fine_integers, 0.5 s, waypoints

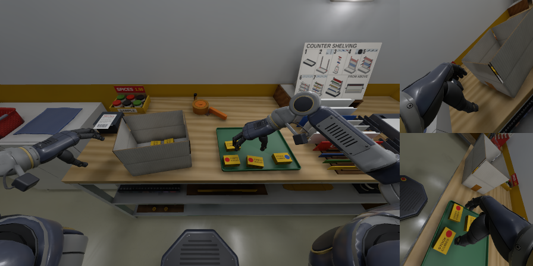R 429 -198 130, 1 -8 -100, 13 99 -8, 85, tips 15 -3 124, 23 97 126, 6 97 125, -10 40 66, -22 39 59. L 383 381 178, 35 -13 -93, -87 32 -38, 84, tips 15 3 125, 21 -96 125, 4 -96 126, -13 -97 122, -28 -97 106. Base. Head 0 47. Camera 112 0 566, 68 0 -74, 0 -100 0
42943,-19828,13046,2051,31123,-1259,8549,1460,-343,12421,2329,9720,12569,602,9691,12517,-973,3982,6601,-2169,3899,5934,38258,38064,17779,-16521,23651,-4632,8354,1490,258,12452,2106,-9593,12520,422,-9600,12553,-1252,-9662,12195,-2757,-9690,10618,0,0,0,6,8281

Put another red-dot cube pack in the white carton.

42622,-25691,6679,2843,31336,-1334,8482,1466,-335,12423,2324,9716,12571,597,9673,12518,-977,3992,6548,-2152,3900,5946,38264,38050,17771,-16518,23641,-4634,8326,1496,217,12450,2097,-9527,12510,430,-9582,12530,-1247,-9622,12188,-2743,-9673,10655,-2,2,-2,11,8284
